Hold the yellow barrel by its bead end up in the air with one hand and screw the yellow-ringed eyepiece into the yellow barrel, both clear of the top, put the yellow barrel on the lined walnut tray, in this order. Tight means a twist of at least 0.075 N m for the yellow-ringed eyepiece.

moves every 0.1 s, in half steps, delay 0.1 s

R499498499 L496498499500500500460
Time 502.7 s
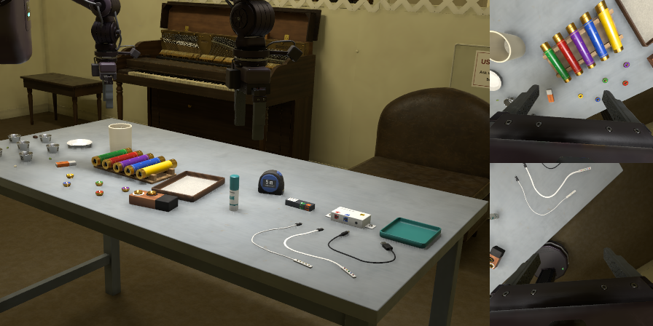C517 R505569537500600500528500404110e445478497 L400590701500600500528500404110e334489713

L488504492500500500460
R497500497 L479514478500500500460
L467526465
L455538451500500500460
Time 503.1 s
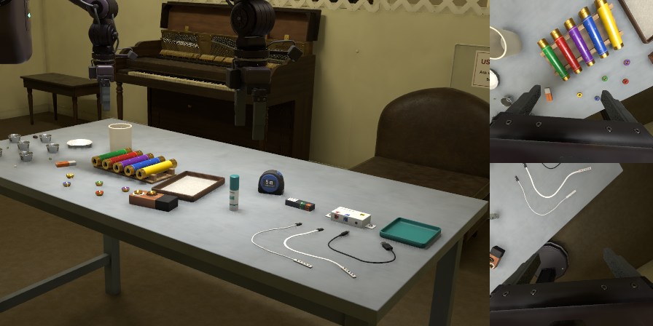C517 R505569537500600500528500404110e445478497 L397593698500600500528500404098e334488712

L449544443500500500460
L449546440500500500464
L451546441
L451546441
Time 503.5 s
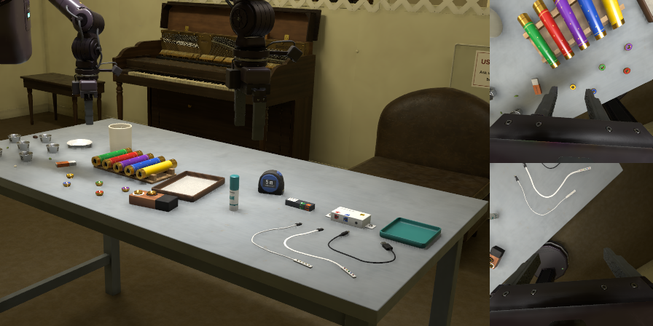C517 R505569536500600500528500404110e445478497 L387603686499600500528500404041e334488713

L457538450
L466528463
L478518477
L490506491
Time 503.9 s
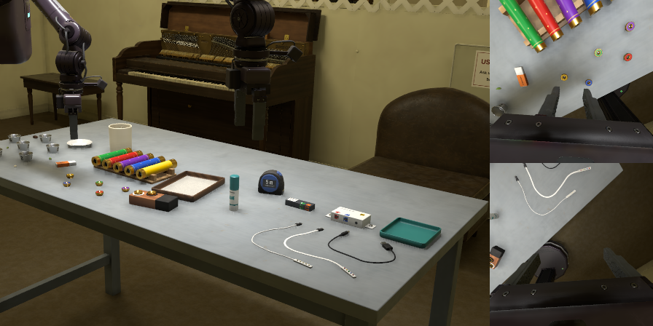C517 R505569537500600500528500404110e445478497 L378611676499600500528500404040e333494713

hold
hold
hold
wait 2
L496498499
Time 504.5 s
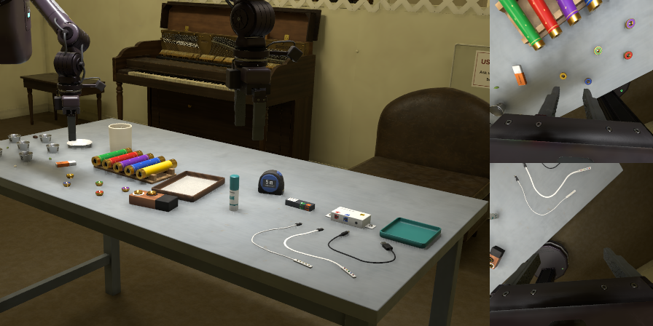C517 R505569537500600500528500404110e445478497 L378611676499600500528500404040e333494713

hold
hold
L497502500
L494516503
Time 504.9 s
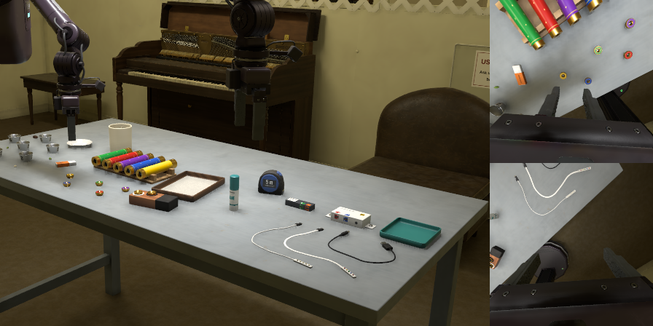C517 R505569537500600500528500404110e445478497 L378611676499600500528500404040e333494713

L490536507
L485558513501500499500
L482574516
L482580516
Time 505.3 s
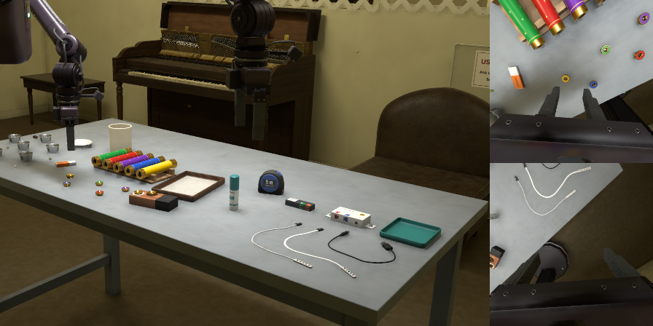C517 R505569536500600500528500404110e445478497 L376622678500600500529500404040e332500713

L484576512
L490566507
L496556502
L499538499
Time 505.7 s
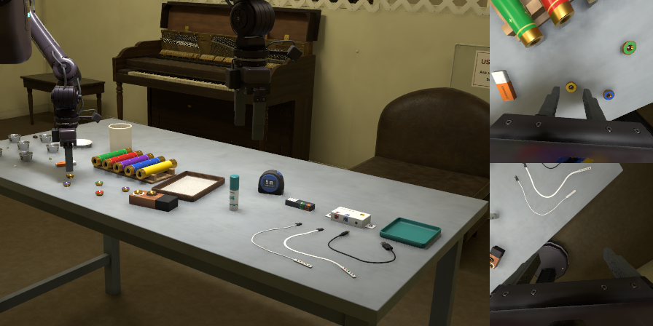C517 R505569537500600500528500404110e445478497 L373638680500600500529500404040e328513710

L499522499
hold
hold
L499498499
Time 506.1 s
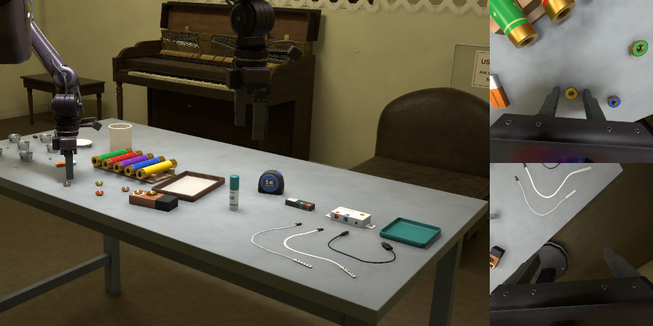C517 R505569537500600500528500404110e445478497 L373643680500600500529500404040e327519708

hold
L499500499499500499460
hold
hold
hold
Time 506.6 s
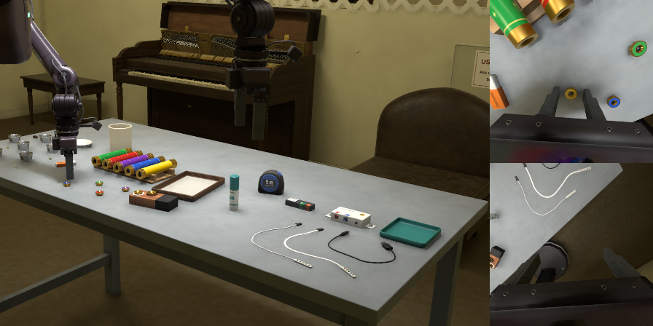C517 R505569537500600500528500404110e445478497 L374643680500600500529499404035e327519708

hold
hold
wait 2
R486508506500500500460 L499482499
R471520517500498500460 L500464497
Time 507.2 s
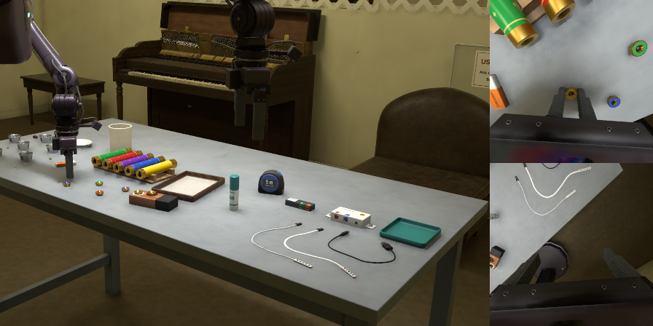C517 R505569537500600500528500404110e445478497 L373643680500600500529500404021e327519708

R456532525500496500460 L508454485500502500500
R448540531501496499460 L520454469500506500500
R444544535501496499460 L539470449501510501500
R442546534500496500466 L556490427500512500500
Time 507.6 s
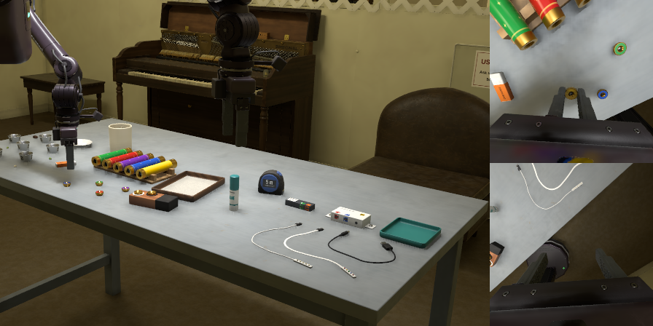C517 R496576542500600500531500405076e445480495 L376634677500600500526500404021e328513710

R442546534500496500500 L564498418500514500500
R444544535500496500500e509512511 L564500418500516500500
R444544535501496501500 L564500418500516500500
R442544537501496501500e510526509 L563500417500514500500
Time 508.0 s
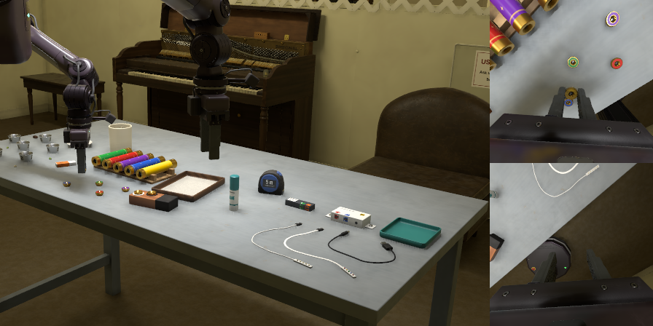C517 R484586550500600499533499406044e446484495 L389633660500600500516500401021e332535702

R444544535500496500500e512536511 L563498417501514499500
R444544535500496500500 L563498417501516499500e594558451
R442544534501496499500 L563498417500516500500e613534462
R444544535501496499500 L562500421500514500500e617518464
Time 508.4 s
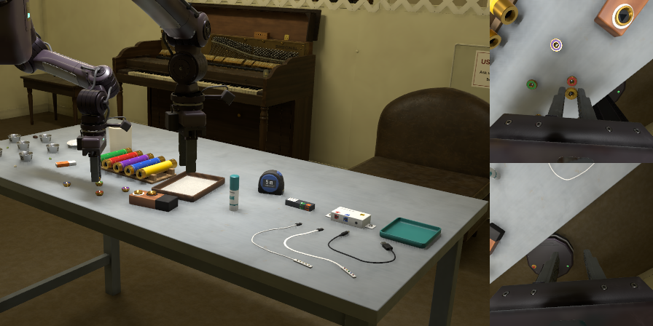C517 R471596558500600500536500407042e448490498 L404633642501600500504500400021e347553691

R442544537500496500500e512544522 L551510433500512500500e600506467
R442544537500496500500e511550524 L539522449500510500500e578498474
R441544535500496500500 L520536472e546494488
R444540535500496500500 L505542491e515496495
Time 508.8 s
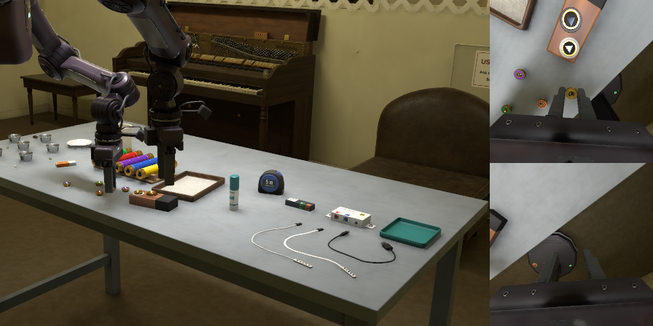C517 R459607566500600500539500408042e451499503 L417635627500600501494501400021e369555684

R453532530500496500500 L497532500
R467524521 L494518500
R483512509
hold
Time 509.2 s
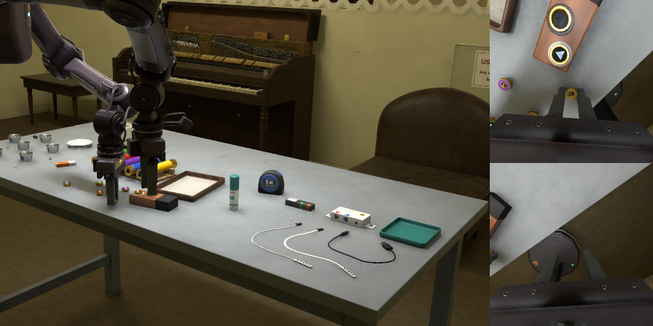C517 R449614572500600499541500409042e453505510 L417642626500600500494500400021e371555683

R499498499
hold
hold
hold
